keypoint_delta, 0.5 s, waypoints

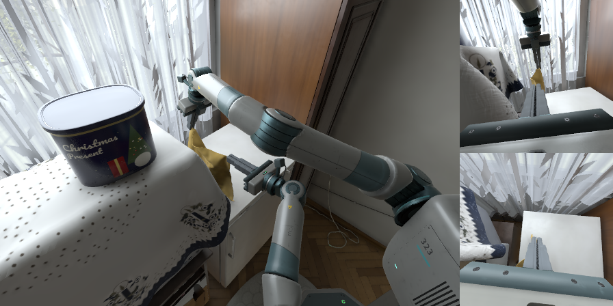R -153 562 792, -25 93 27, 73 0 68, 2. L 18 565 594, -70 11 70, 71 0 71, 2. Camera 1731, 2 67 74, 100 -2 0

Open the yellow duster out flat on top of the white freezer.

R480466512506500505500500498 L498467496499494500493494493
